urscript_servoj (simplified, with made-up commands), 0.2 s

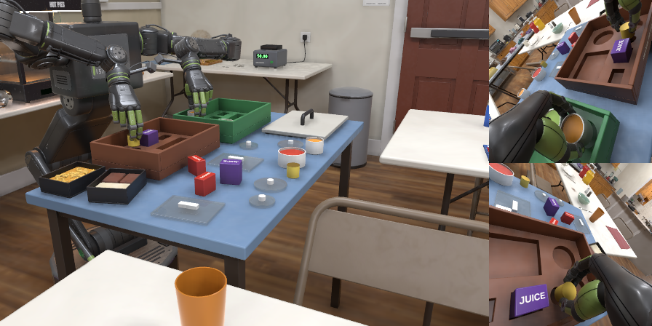R joints 118 44 -125 125 -120 78 -69, 460 -206 74, 2 -2 -100, 90 -43 2, 24, tips 16 27 125, 24 66 125, 6 67 125, -10 43 56, -22 42 51. L joints 82 43 -82 127 -125 75 -120, 429 75 76, 1 0 -100, -90 43 -1, 45, tips 15 -15 124, 24 -75 126, 6 -74 125, -10 -43 56, -22 -42 50. Torso joints 319. Base. Camera 1441 -957 417, -58 74 -34, 79 62 -1
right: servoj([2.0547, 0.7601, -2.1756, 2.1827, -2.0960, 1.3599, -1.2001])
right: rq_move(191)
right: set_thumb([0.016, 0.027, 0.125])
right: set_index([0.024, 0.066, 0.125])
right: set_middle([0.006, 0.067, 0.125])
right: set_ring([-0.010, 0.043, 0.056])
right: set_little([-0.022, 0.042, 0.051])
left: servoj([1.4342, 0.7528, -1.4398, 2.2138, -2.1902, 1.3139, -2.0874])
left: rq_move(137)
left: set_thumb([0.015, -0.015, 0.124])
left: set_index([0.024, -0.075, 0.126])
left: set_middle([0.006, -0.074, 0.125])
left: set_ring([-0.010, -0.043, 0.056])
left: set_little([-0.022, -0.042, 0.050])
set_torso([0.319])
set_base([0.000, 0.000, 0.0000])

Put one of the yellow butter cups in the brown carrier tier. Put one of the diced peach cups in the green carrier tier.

right: servoj([2.0441, 0.7564, -2.1788, 2.1809, -2.1070, 1.3575, -1.1916])
right: rq_move(230)
right: set_thumb([0.017, 0.048, 0.118])
right: set_index([0.023, 0.058, 0.123])
right: set_middle([0.006, 0.055, 0.121])
right: set_ring([-0.011, 0.042, 0.056])
right: set_little([-0.021, 0.041, 0.052])
left: servoj([1.4266, 0.7545, -1.4441, 2.2130, -2.2000, 1.3088, -2.0871])
left: rq_move(175)
left: set_thumb([0.018, -0.037, 0.120])
left: set_index([0.023, -0.064, 0.124])
left: set_middle([0.006, -0.063, 0.122])
left: set_little([-0.021, -0.041, 0.051])
set_base([0.000, 0.000, 0.0001])
